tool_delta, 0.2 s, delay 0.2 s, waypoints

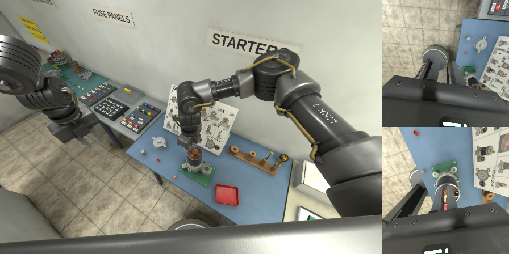R -6 573 343, 0 100 0, 54 0 84, 8. L -342 422 274, 0 100 0, 65 0 76, 26. Base. Camera 778, 0 78 63, 100 0 0

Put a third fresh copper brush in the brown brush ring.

R497499502500500498497 L500500500500501500500 B500500500
